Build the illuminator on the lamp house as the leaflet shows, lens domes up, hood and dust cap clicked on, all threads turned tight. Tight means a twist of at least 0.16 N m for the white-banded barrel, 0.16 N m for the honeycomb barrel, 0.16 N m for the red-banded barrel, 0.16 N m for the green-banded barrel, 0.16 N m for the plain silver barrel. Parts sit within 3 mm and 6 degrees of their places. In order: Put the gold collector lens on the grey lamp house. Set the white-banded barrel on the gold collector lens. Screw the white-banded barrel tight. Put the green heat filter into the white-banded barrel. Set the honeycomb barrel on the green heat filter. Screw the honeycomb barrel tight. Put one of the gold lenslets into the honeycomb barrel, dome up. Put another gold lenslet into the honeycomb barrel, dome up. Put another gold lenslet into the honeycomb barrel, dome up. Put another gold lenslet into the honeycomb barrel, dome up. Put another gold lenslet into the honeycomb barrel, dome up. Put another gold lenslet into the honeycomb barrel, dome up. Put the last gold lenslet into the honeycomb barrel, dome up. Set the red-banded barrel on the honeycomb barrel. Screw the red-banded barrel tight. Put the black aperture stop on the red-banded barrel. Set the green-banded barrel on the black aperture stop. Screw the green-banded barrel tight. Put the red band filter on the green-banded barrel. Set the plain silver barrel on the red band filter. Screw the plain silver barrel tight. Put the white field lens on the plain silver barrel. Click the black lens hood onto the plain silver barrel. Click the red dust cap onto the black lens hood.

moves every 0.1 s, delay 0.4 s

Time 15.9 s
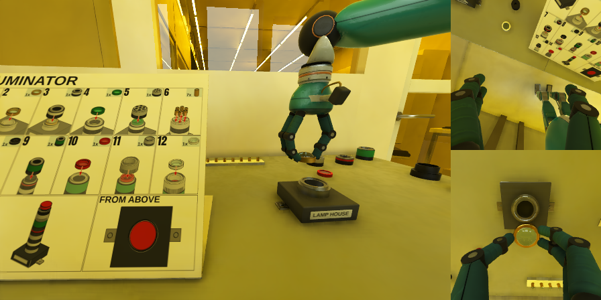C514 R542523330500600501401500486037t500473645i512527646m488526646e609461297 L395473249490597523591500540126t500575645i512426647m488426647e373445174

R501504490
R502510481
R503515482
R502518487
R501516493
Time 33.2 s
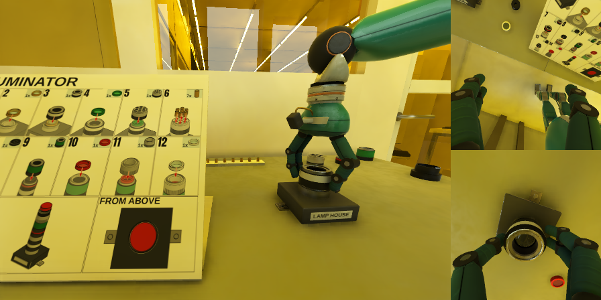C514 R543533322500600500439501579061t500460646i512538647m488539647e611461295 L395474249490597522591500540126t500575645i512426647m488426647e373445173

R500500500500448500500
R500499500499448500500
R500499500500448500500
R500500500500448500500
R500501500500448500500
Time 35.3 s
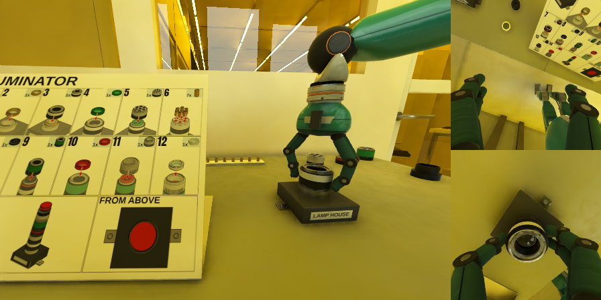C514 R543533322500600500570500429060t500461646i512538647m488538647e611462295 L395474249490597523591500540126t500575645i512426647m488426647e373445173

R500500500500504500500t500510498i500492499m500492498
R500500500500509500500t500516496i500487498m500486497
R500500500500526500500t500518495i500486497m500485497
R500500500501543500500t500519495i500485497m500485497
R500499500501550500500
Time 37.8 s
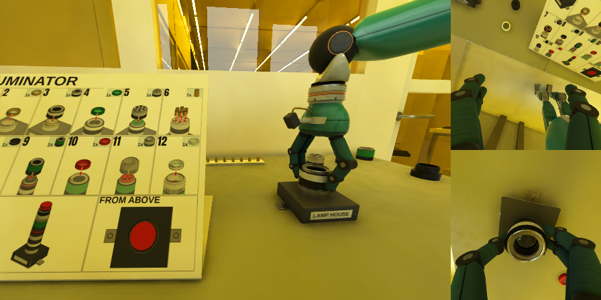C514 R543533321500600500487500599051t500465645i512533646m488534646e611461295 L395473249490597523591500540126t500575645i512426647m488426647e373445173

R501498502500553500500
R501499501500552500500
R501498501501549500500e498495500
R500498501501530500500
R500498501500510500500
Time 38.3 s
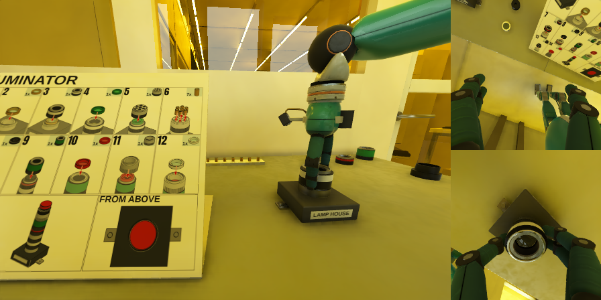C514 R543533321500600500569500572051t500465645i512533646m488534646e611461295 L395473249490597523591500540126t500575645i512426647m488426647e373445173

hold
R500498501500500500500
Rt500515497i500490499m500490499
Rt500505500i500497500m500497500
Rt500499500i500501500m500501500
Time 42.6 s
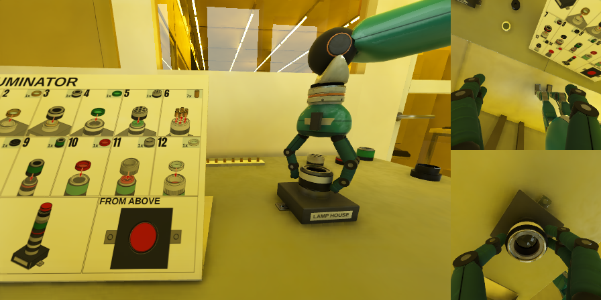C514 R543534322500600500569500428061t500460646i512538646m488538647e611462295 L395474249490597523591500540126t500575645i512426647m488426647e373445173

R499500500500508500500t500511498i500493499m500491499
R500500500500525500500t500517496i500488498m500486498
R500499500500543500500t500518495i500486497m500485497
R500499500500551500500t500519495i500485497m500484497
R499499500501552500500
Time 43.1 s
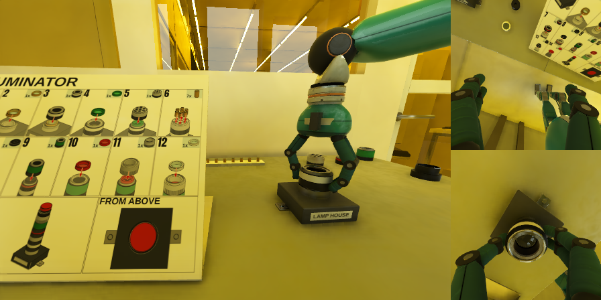C514 R543534322500600500567500425055t500464646i512535647m488536646e611462295 L395474249490597523591500540126t500575645i512426647m488426647e373445173

R499499500501552500500
R499499500500552500500e500497500
R499499501500552500500
R499499501501552500500
R499499501501552500500
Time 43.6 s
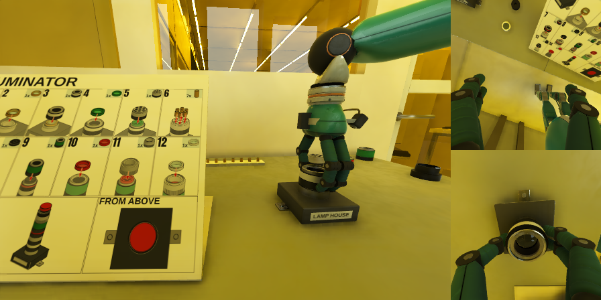C514 R543534322500600500487500401052t500466645i512534646m488535647e611463295 L395474249490597523591500540126t500575645i512426647m488426647e373445173

R499499501501552500500
R499499501501552500500
R499499501501552500500e497496501
R499499502500552499500
R499499502500552499500
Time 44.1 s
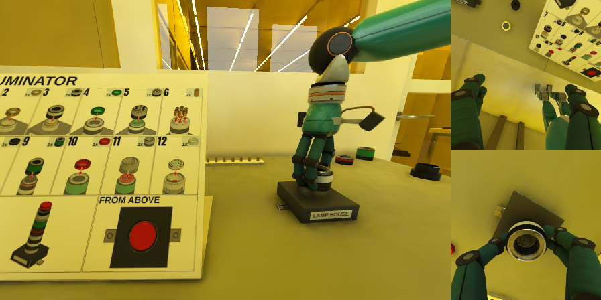C514 R543534321500600499410500457052t500465645i512534646m488535647e611462295 L395473249490597523591500540126t500575645i512426647m488426647e373445173

R499499502501552500500
R500499502501552500500
R500499502500552499500
R500499502500553499500
R500499502501552499500
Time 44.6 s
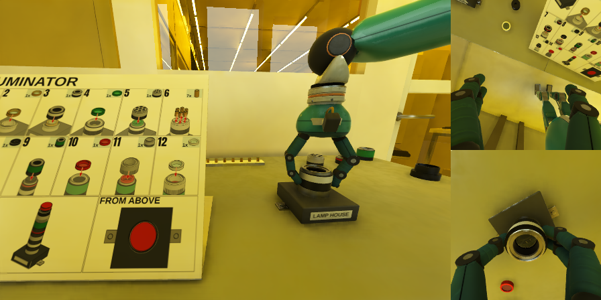C514 R543534321500600499410500543052t500465645i512533646m488534646e611461295 L395474249490597523591500540126t500575645i512426647m488426647e373445173

R500498502501552500500
R500498501500552500500e499496500
R500499501500552500500
R500499501500552500500
R500498501500552500500
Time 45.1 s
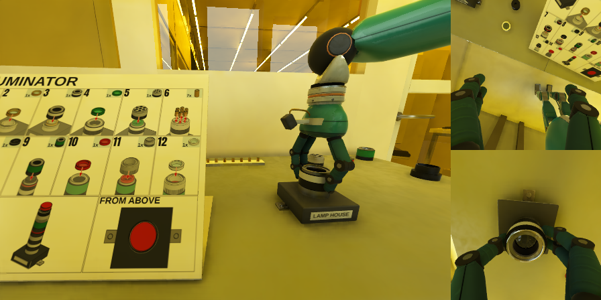C514 R543534321500600500487500599052t500464645i512533646m488534646e611462295 L395474249490597523591500540126t500575645i512426647m488426647e373445173

R500498501500552500500
R500498501500548499500
R500498501500530500500
R500498501501511500500
hold
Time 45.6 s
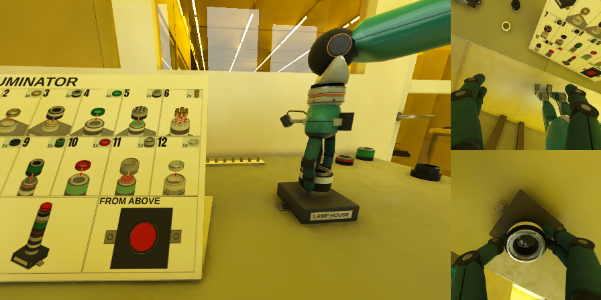C514 R543534321500600500582500557052t500465645i512533646m488534646e611461295 L395474249490597523591500540126t500575645i512426647m488426647e373445173

hold
Rt500515497i500490498m500490498
R500498501500499500500t500505499i500497499m500496499
R500499501500496500500t500499500i500501500m500501500
R500500501500491500500t500498500i500502500m500502500
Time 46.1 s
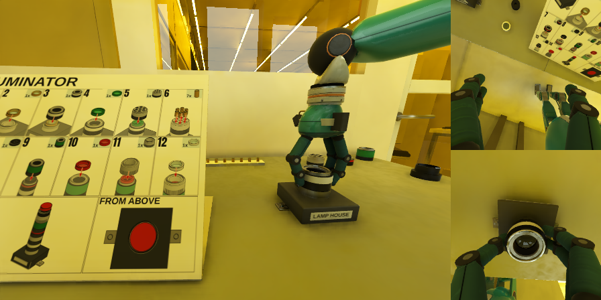C514 R543534322500600500597500523052t500465645i512533646m488534647e611461295 L395474249490597523591500540126t500575645i512426647m488426647e373445173

R500500500500475500500t500497500i500503500m500503500
R500500499500458500500t500497500i500503500m500503500e499496500
R500501499499451500500
R500500500499450500500t500499500i500503500
R501500500500450500500
R500500500500450500500
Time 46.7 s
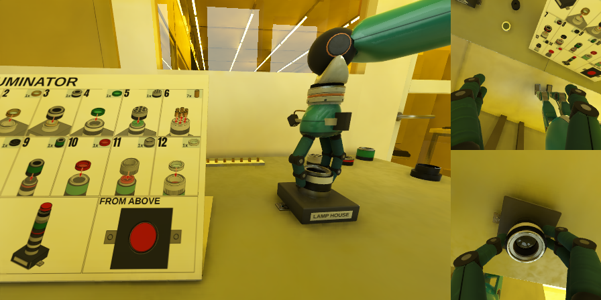C514 R543534322500600500582500557059t500461645i512536646m488537647e611461295 L395474249490597522591500540126t500575645i512426647m488426647e373445173

R500500500499450500500
R500500500499451500500
R500500500500450501500
R500500500500450501500
R500500500500450500500
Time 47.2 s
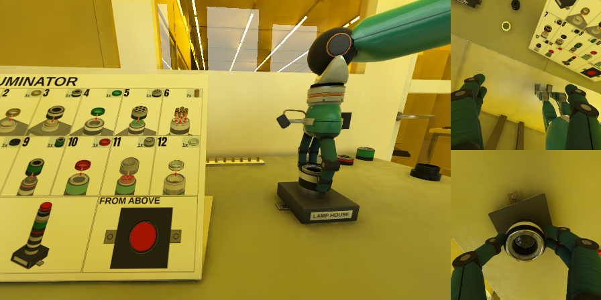C514 R543534322500600500511500599061t500460645i512538646m488538647e611461295 L395474249490597523591500540126t500575645i512426647m488426647e373445173

R500500500500450500500e498498501
R500500500500450500500
R500499500500450500500
R500499500500450500500
R500500500499450500500
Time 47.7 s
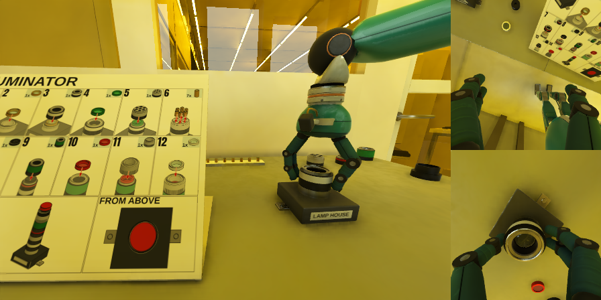C514 R543534322500600500419500559062t500460645i512539646m488538647e611461295 L395474249490597523591500540126t500575645i512426647m488426647e373445173

R500501500499450500500
R500500500500450500500
R500500500500450500500e500497500
R500500500500450500500
R500500500500451500500
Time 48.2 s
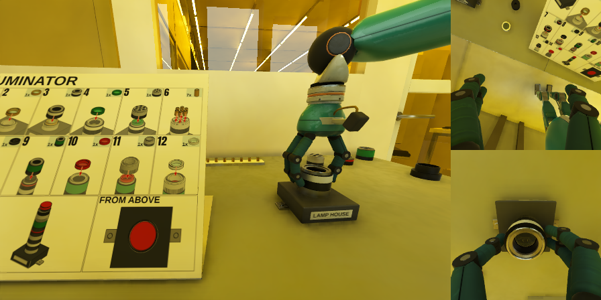C514 R543534322500600500403500477062t500460645i512539646m488538647e611462295 L395473249490597523591500540126t500575645i512426647m488426647e373445173

R501500500500454500500
R500500500500471500500
hold
hold
hold
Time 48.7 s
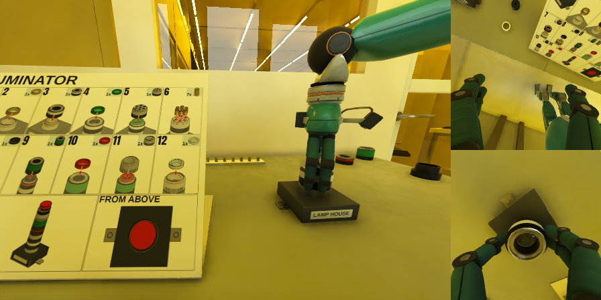C514 R543534322500600500469500405062t500460645i512539646m488538647e611461295 L395473249490597523591500540126t500575645i512426647m488426647e373445173

Rt500505500i500495500m500495500
hold
Rt500505500i500495500m500495500
R500500500500502500500t500505500i500501500m500501500
R500500500500504500500i500497500m500497500
R500500500500509500500t500510498i500492499m500492499
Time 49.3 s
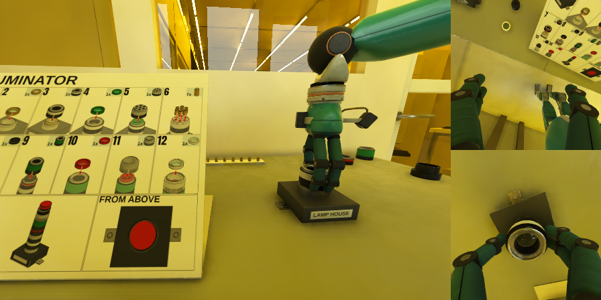C514 R543534322500600500478500403056t500463646i512536646m488536647e611461295 L395473249490597523591500540126t500575645i512426647m488426647e373445173

R500500500500526500500t500516496i500486498m500486498
R500500500500543500500t500518495i500485497m500485497
R500500500500551500500t500519495i500485497m500485497
R500499500500552500500i500485497e499497500
R500499500501552500500
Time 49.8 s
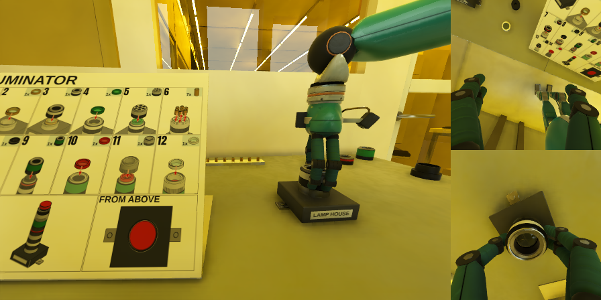C514 R543534322500600500466500406053t500465646i512535646m488535647e611462295 L395473249490597523591500540126t500575645i512426647m488426647e373445173

R499499500501553500500
R499499500500553500500
R499499500500552500500
R499499501500552500500
R499499501501553500500
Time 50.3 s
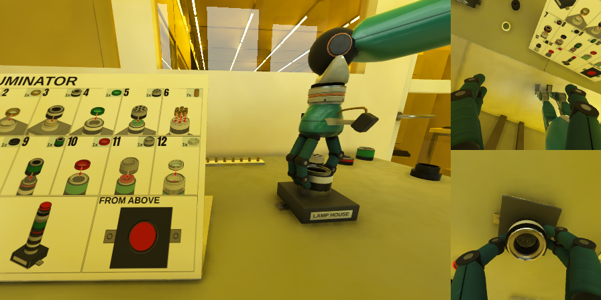C514 R543534322500600500401500485051t500466645i512534646m488534647e611461295 L395473249490597523591500540126t500575645i512426647m488426647e373445173

R499499501501553500500e498498501
R499499501500552500500
R499499501500552500500
R499499501500552500500
R499499501501553500500
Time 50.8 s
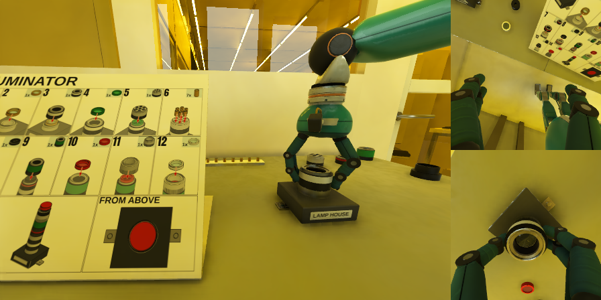C514 R543534322500600500434500575051t500465645i512534646m488533646e611461295 L395473249490597523591500540126t500575645i512426647m488426647e373445173

R499499502501552499500e499497501
R499499502500545500500
R499499502500537500500
R499499502501528500500
R499499502501520500500
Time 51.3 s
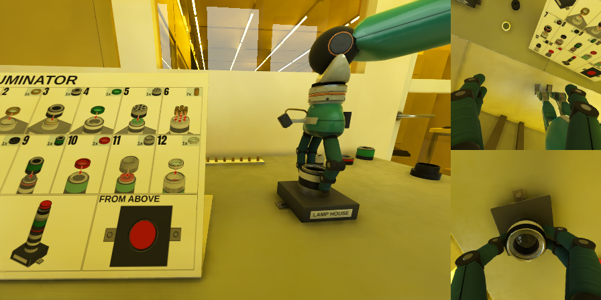C514 R543534321500600500518500598051t500465645i512534646m488533646e611461295 L395473249490597523591500540126t500575645i512426647m488426647e373445174

R499499502500511500500
R500499502500505500500
hold
R501499501
Rt500515497i500490498m500489498
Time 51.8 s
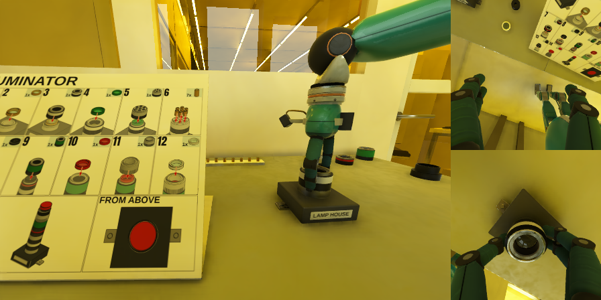C514 R543534321500600500567500574052t500465645i512533646m488534647e611461295 L395473249490597523591500540126t500575645i512426647m488426647e373445173

Rt500505500i500497500m500496500
Rt500499500i500501500m500501500
Rt500498500i500502500m500502500
Rt500498500i500503500m500504500
Rt500497500i500504500m500505500
Rt500496500i500505500
hold
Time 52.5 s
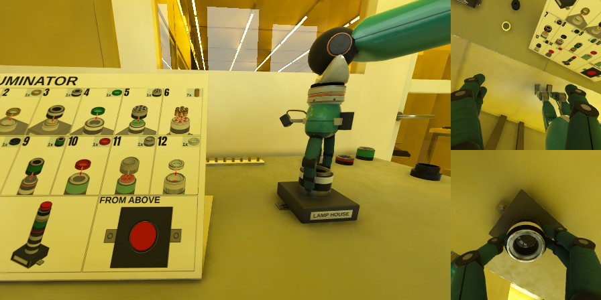C514 R543534322500600500568500573056t500462646i512535646m488535647e611461295 L395473249490597523591500540126t500575645i512426647m488426647e373445173

Rt500499500
hold
Rm500501500
hold
hold
R500495500t500501500i500499500m500499500
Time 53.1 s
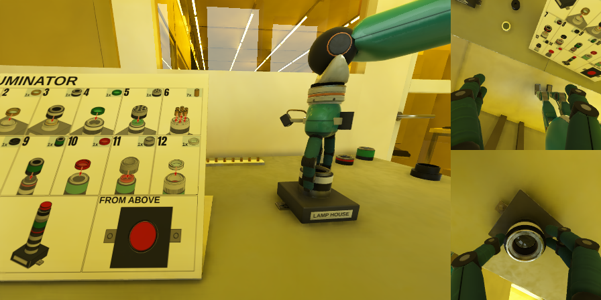C514 R543534322500600500569500573065t500458646i512540646m488540647e611461295 L395473249490597523591500540126t500575645i512426647m488426647e373445173

R500488500t500506499i500496500m500495499
R500480500t500503500i500497500m500497500
R498475501500497500500t500505500i500496500m500496500
R489480507500485502500t500511498i500492499m500493499
R480489514501472504500t500518496i500486498m500486498
R475496516501466504500t500498500i500501500m500501500
R472500516502466504500i500505501e482507517
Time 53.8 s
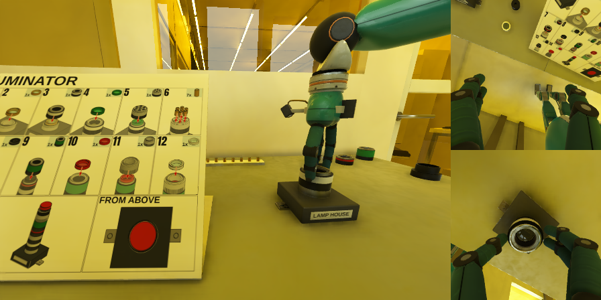C514 R543527322500600500568500573059t500461645i512537646m488537646e611459294 L395473249490597523591500540126t500575645i512426647m488426647e373445173

R471502515503466504500e482507516
R472503514504465504500e482508515
R472504514504465504500e482509514
R472505513504466504500e482509513
R471504513505466505500
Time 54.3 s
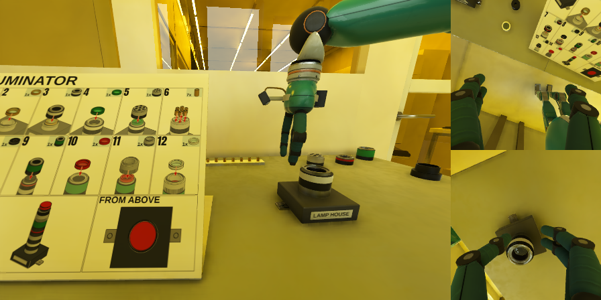C514 R529523330492600501513500599053t500464645i512535646m488535646e603462302 L395473249490597523591500540126t500575645i512426647m488426647e373445173

R470506512506465504500
R471505511507466504500
R471505510507466504500
R471505510508466504500
R470506509508466504500
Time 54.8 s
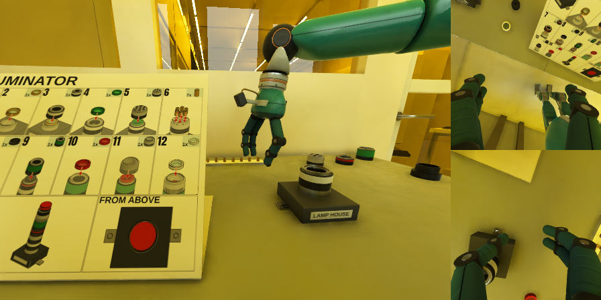C514 R513526337484599501449490586056t500463645i512536647m488536646e592467309 L395473249490597523591500540126t500575645i512426647m488426647e373445173

R470506508509467504500
R469506508510467504500e479506507
R470506508510466504500
R470506507510467503500
R470506506511467503500
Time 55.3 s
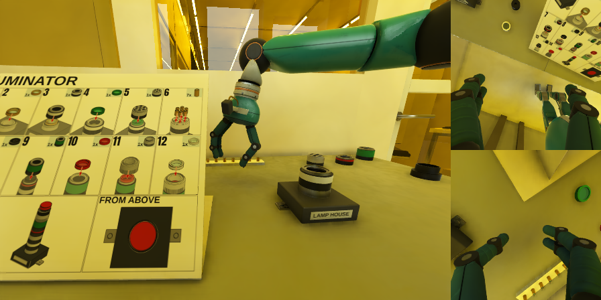C514 R496529343475597503410476536056t500463645i512536647m488536646e580474314 L395473249490597523591500540126t500575645i512426647m488426647e373445173

R469505506512467504500
R469506505513467504500
R469506504513468503500
R469506503513468503500e477505501
R469506503514468503500
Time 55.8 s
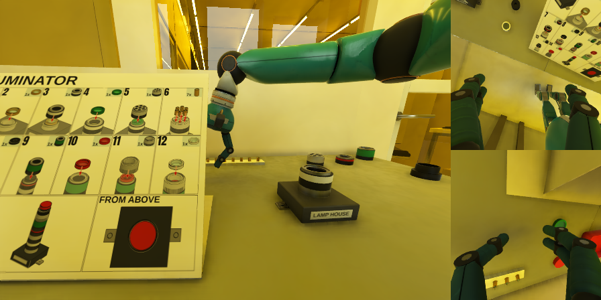C514 R479532346467594503410469470056t500463645i512536647m488536646e568478317 L395473249490597523591500540126t500575645i512426647m488426647e373445173

R469506502515468503500
R470507501514470503500
R477504501511477503500
R486503500508485502500
R494502500504493501500
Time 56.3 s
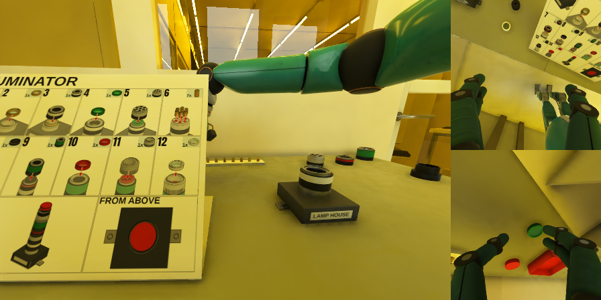C514 R461535348459591504448480417056t500463645i512536647m488536646e554483318 L395474249490597522591500540126t500575645i512426647m488426647e373445173

R498501500501498500500
hold
hold
hold
R497507500501500500500
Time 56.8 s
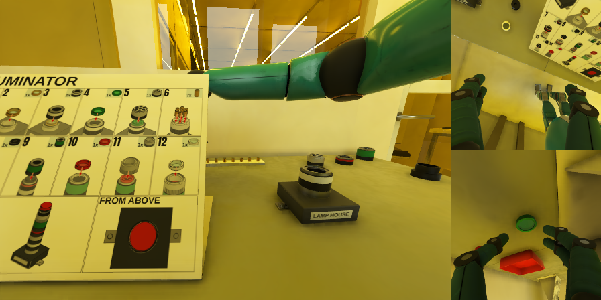C514 R454537348455589505471490405056t500463645i512536647m488536646e549485317 L395474249490597523591500540126t500575645i512426647m488426647e373445173

R493514500
R492518500
R492516501500500501500
R493513501
R495509501
R497506501
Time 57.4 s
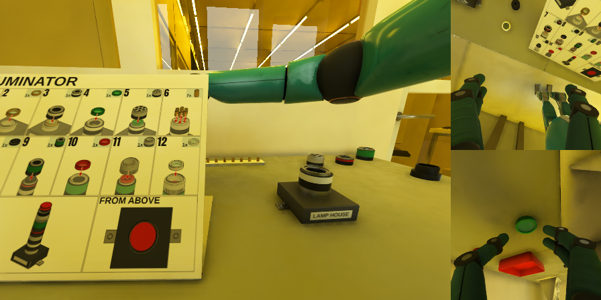C514 R452541349455589505471491405056t500463645i512536647m488536646e546487317 L395474249490597523591500540126t500575645i512426647m488426647e373445173

R498506500
hold
hold
R499503499t500503501i500496500m500496500
R499501499t500511501i500488500m500488500
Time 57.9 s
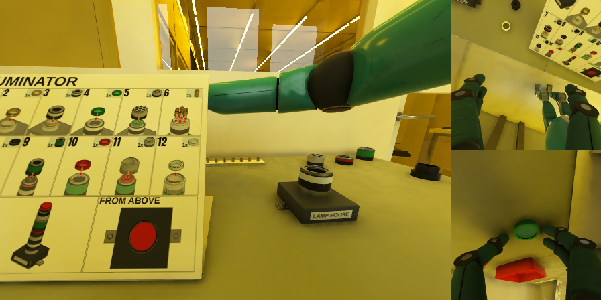C514 R449546349454589506471491405055t500464645i512536647m488536646e544490316 L395473249490597523591500540126t500575645i512426647m488426647e373445173

hold
R500501499t500503500i500498500m500498500
Rt500506498i500495499m500496499
Rt500509497i500493498m500495498
Rt500509498m500494499
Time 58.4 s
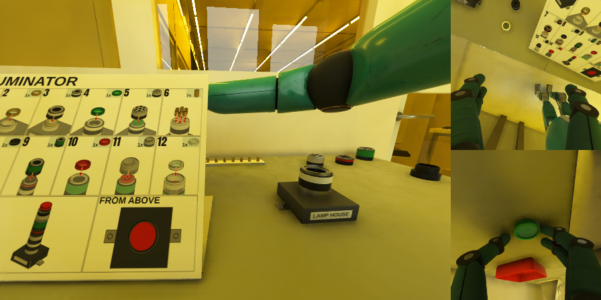C514 R449545349455589506471492405040t500471646i512528647m488528646e543489316 L395474249490597522591500540126t500575645i512426647m488426647e373445173

Ri500491498m500495499
R501500499i500490498
R504493499m500498500e506492502
R510483499t500506499
R522472496t500503500i500493499m500502501
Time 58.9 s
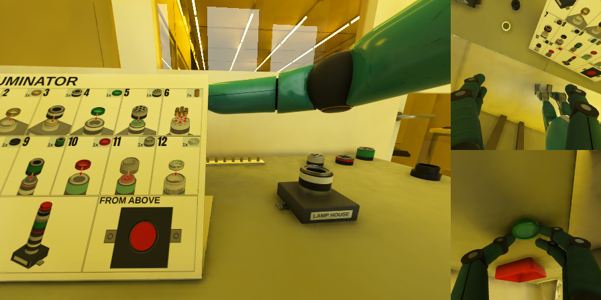C514 R449546349454589505471491405034t500474645i512528646m488522645e543490316 L395473249490597523591500540126t500575645i512426647m488426647e373445173

R534467492500501500500t500502500i500494499m500503501
R542468490t500503499
R544472488t500505499i500493499m500501500
R546475487499501500500t500506499m500499500
R548478486t500507498i500492498
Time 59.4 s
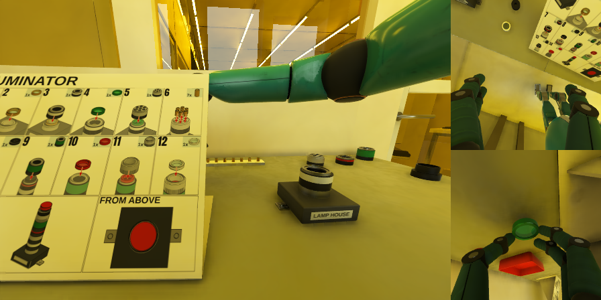C514 R458535347455589506471491405034t500473646i512528647m488521646e555483318 L395473249490597523591500540126t500575645i512426647m488426647e373445173

R549481486t500507498i500491498m500498499e548483487
R549483486t500508498i500490498m500497500e548481483
R550485485499501499500
R551488485t500508498i500489498m500498500
R551489485i500488497m500498499
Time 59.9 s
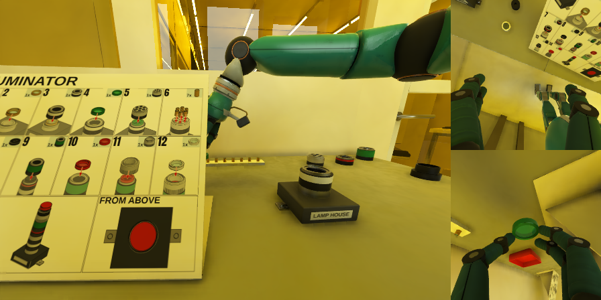C514 R484522340455589507469491405034t500474645i512528647m488522646e582475314 L395473249490597523591500540126t500575645i512426647m488426647e373445173

R551491485500500500500
R551494485500501500500
R552496484499501500500t500507498i500489497m500501500
R552498484t500504499i500491498m500503501
R549499486t500503499i500492498m500504501
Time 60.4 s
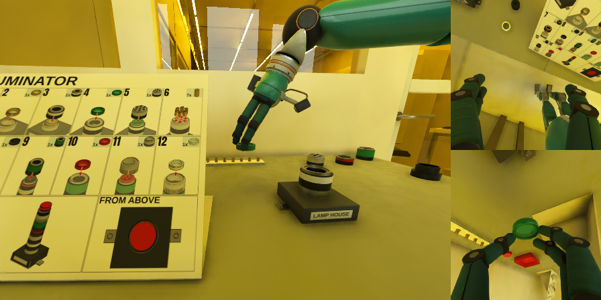C514 R512515331455589508468492406032t500474645i512528647m488518645e607464299 L395473249490597523591500540126t500575645i512426647m488426647e373445173

R538501489
R525502492
R512502497500501500500
hold
R500500500499500499500
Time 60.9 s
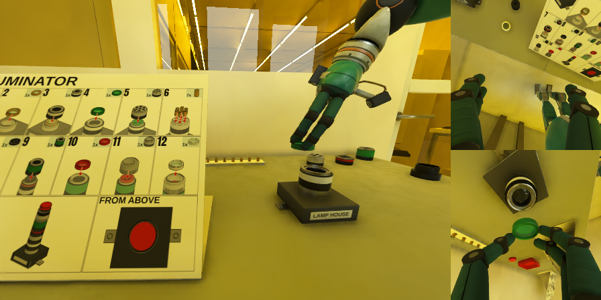C514 R538514323455589508467491406034t500473645i512527647m488521646e623448274 L395473249490597523591500540126t500575645i512426647m488426647e373445173

hold
R500499500500500500500
hold
R500500500
hold
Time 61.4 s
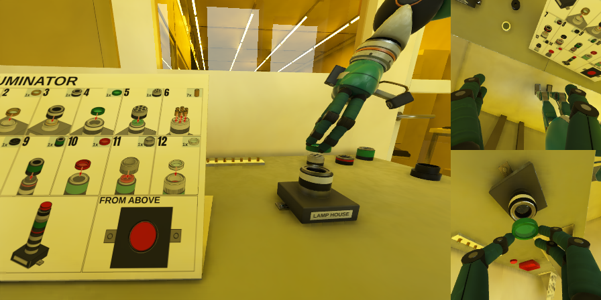C514 R542514322456589507466491406034t500473645i512527647m488522646e623446271 L395473249490597523591500540126t500575645i512426647m488426647e373445173

R500502500
R501508500
R502515499
R501518499
R501518499
R500515500
